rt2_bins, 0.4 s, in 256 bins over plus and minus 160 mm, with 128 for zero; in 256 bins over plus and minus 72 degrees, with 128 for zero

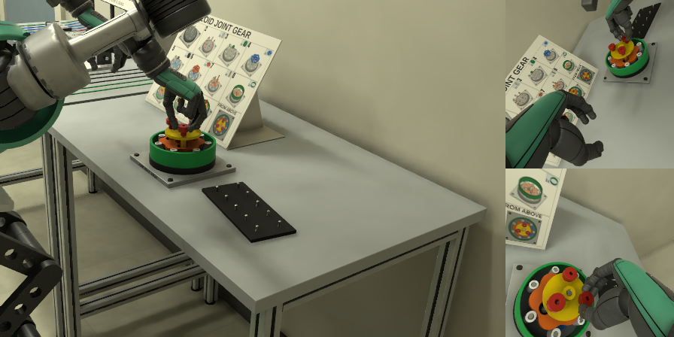R 476 -45 964, 0 2 -100, 84 -54 -1, 18, tips 15 31 124, 24 63 125, 6 63 125, -10 42 56, -22 42 51. L 431 263 1023, 0 0 -100, -74 67 0, 36, tips 15 -21 125, 24 -72 126, 6 -72 125, -10 -40 66, -21 -39 59. Base. Camera -217 -1182 1469, 56 71 -41, 80 -59 7

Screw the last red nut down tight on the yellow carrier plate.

0 128 129 128 128 128 45 247 128 128 128 128 128 128 128 128 128 128 128 128 128 128 128 128 128 128 128 128 128 158 128 128 128 128 128 128 128 128 128 128 128 128 128 128 128 128 128 128
